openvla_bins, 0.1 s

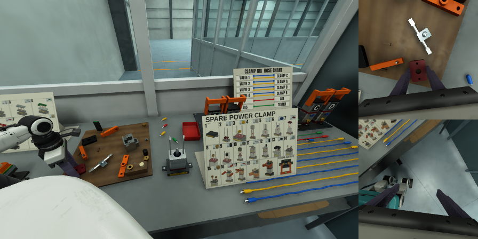R 363 241 31, 0 81 59, 81 35 -48, 128. L -464 228 563, 0 81 59, 59 48 -65, 52. Base. Head 36 36. Camera 540, 0 -81 -59

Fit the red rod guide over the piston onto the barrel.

128 128 128 128 128 128 255 134 119 122 127 129 129 83 128 128 128 128 128
